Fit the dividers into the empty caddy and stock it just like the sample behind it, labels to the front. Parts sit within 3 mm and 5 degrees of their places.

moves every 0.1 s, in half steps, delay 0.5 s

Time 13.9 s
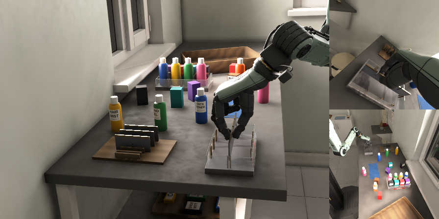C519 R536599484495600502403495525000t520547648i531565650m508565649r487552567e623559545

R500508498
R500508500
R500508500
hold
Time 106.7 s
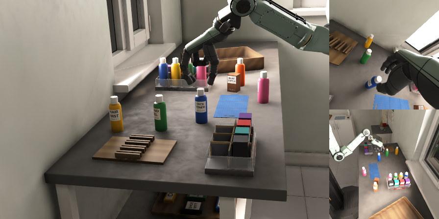C519 R523583553500600500413500549044t519524649i531588650m508588650r487549579e629561558

R500520500t500502500i500498500m500499500r500500501
R500512500t500505499i500497499m500498499r500500498
Rt500501500i500499500m500499500r500500499
Rt500499500i500501500r500500501
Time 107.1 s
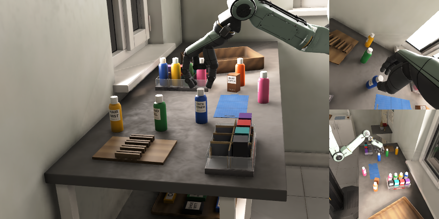C519 R523587553500600500412500548034t519529649i531582650m508583650r487549579e631561558

Rr500500501
Rt500501500i500498500m500499500r500500501
Rt500504500i500496500m500495500
Ri500496500
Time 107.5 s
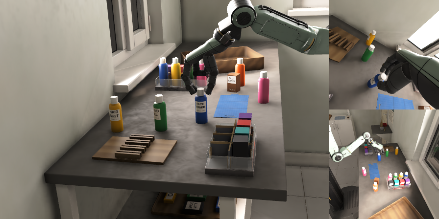C519 R523591553500600500412500548027t519534648i531579649m508581649r487549579e632561558

Rt500504500i500495500m500495500
Rt500503500i500495500m500495500
Rt500503500i500495500m500495500
Rt500501500i500498500m500495500
Rm500499500
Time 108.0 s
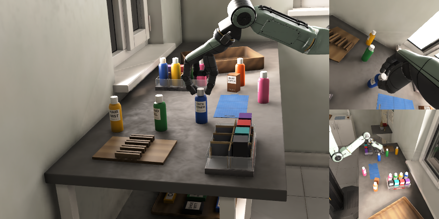C519 R523591553500600500412500548022t519536648i531576650m508576650r487548580e632561558

Rt501506499i499498499m499499499r500500498
Rt501509498i499497499m499498498r500500496
R500494500500498500500t500507498
R500472498500488500500t500507498i500496499m500496499r500500496
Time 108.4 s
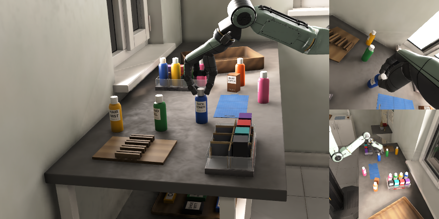C519 R523591553500600500412500548017t519537649i531573650m509572650r487548580e632561558

R502448494500476500500i500495499r500500497
R507434482500462500500r500500497
R509432470500448500500t500508498m500496498r500501497
R513444458500442500500t500509498i499495498m500495498r500501497
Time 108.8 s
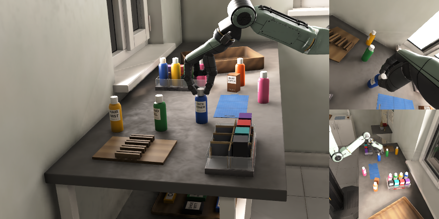C519 R523590553500600500412500548015t520538648i530573650m508572650r487549576e632561558

R516458451500440500500t501510497r500501497
R516470443500440498500r500501497
R518480441498440498500
R518488439498440500500r500501498
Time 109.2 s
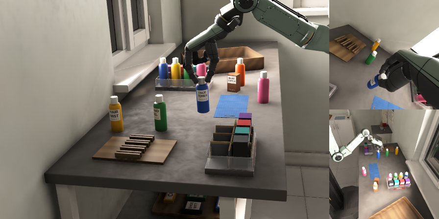C519 R524577549499600500402499521014t520538648i531572650m508572650r487549573e630561558

R518496437498440500500
R520498435498440498500
R520500433498440498500
R520502431498444498500
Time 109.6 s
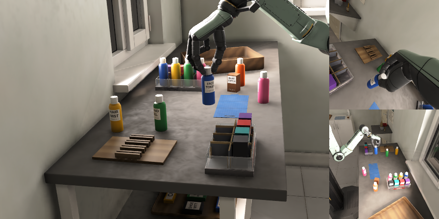C519 R528570537499600501403500475014t520539648i531572650m508572650r487550569e627560558

R518504437498452498500
R514516454498464498500
R509524472498476500500
R504516486498488500500
